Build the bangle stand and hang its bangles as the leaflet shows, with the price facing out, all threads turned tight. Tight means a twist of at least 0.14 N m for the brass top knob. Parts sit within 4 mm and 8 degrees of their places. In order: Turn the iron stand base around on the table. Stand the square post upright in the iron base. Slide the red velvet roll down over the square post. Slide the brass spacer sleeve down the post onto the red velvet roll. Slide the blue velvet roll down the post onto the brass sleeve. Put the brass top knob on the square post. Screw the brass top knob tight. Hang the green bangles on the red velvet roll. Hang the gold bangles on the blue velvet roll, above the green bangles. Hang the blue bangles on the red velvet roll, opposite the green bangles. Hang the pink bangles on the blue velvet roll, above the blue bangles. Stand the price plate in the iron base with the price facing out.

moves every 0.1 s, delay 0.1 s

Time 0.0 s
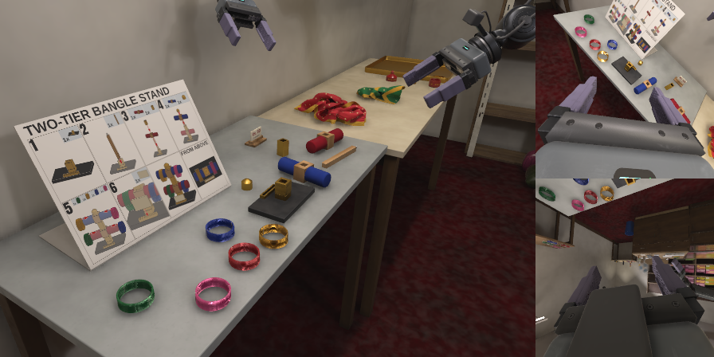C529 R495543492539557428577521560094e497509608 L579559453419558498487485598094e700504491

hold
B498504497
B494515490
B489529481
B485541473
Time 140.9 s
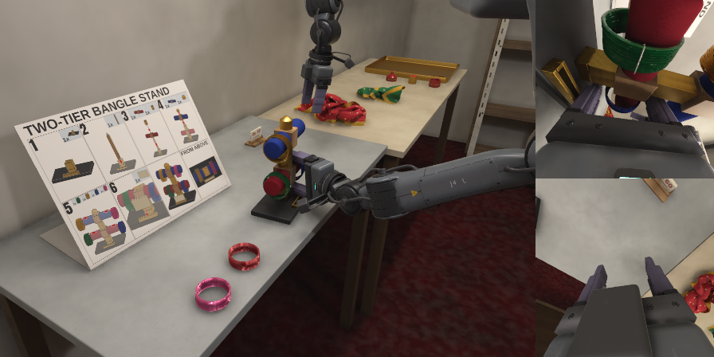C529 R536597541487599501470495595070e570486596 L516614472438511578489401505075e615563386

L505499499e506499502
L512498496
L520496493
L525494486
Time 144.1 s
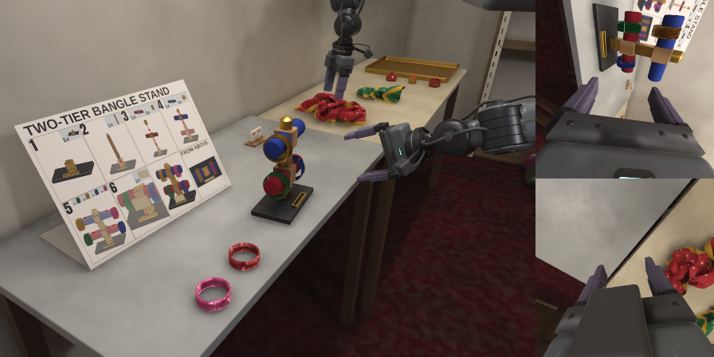C529 R559597578487599501469495595070e592486633 L553597455426543551466410527088e669533398

hold
hold
hold
hold
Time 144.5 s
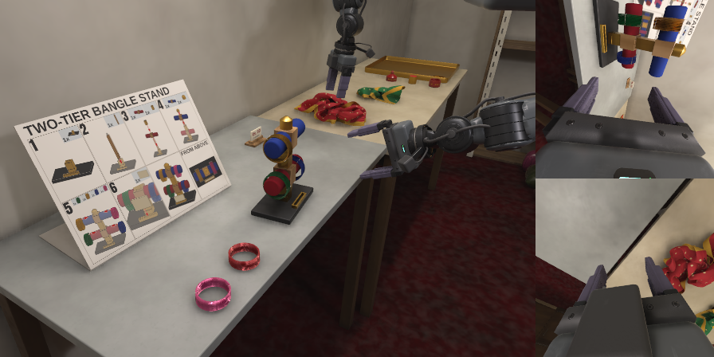C529 R559597578487599501469495595070e593486634 L553596455426543551466410527088e670533399

hold
hold
hold
L498500499
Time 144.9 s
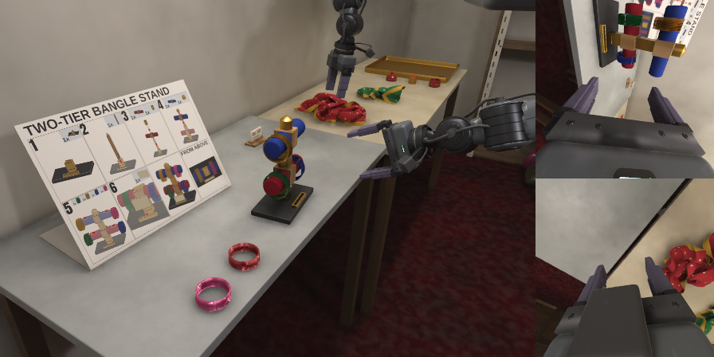C529 R559597579487599501469495595070e593486634 L553597455426543551466410527088e670533399

L496500496
L489500489498499501500
L481500482495498502500
L472500474490497504500
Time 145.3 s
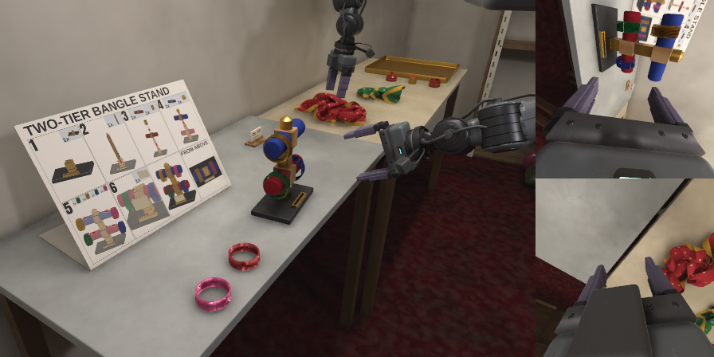C529 R559597579487599501469495595070e593486634 L548597450424544549467410529088e667535397

L465500467486496506500
L462501463483495506500
L462502462481494506500
L461503462479494506500
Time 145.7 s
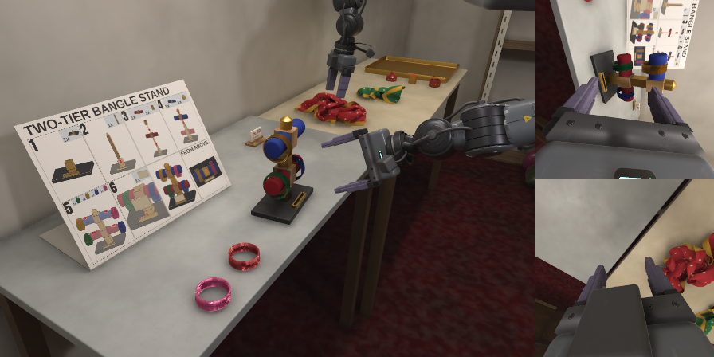C529 R559597579487599501469495595070e593486634 L532597435417547531472418549088e659539395

L462503462479494505500
L462503462479494504500
L463504462479494503500
L463505462479494502500
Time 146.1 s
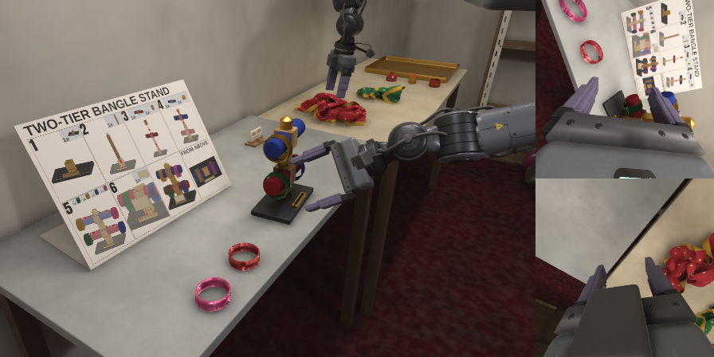C529 R559597579487599501469495595070e593486634 L515599417413548508472436571088e647544395

L463506462479494501500
L463507462479494500500
L464509462479493499500
L465512463479493498500e462512511
